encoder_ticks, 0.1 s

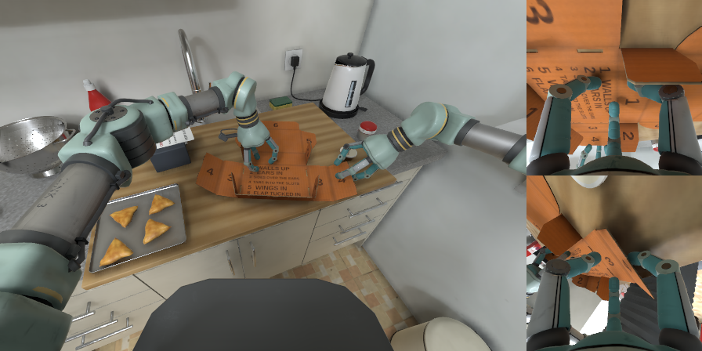R joints 86 56 -95 87 -77 69 -21, 543 -238 72, 9 62 -78, -92 -25 -31, 44, tips 0 -30 147, 25 15 147, -26 15 147. L joints 88 10 -92 59 -110 93 48, 608 5 52, -1 -22 -98, 89 44 -11, 44, tips 0 30 146, 26 -15 146, -26 -15 147. Torso joints 401. Base. Head 0 47. Camera 103 -2 526, 68 0 -73, 0 -100 0
3032,2684,964,3043,1177,2835,1813,44,0,-30,147,25,15,147,-26,15,147,3044,2160,1006,2723,795,3105,2591,44,0,30,146,26,-15,146,-26,-15,147,401,0,0,2048,2048,2582

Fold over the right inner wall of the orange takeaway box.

3036,2681,964,3042,1176,2838,1816,38,0,-25,147,22,12,147,-21,13,147,3030,2161,1006,2721,794,3094,2590,48,0,30,147,34,-13,149,-26,-15,146,401,0,0,2048,2046,2581
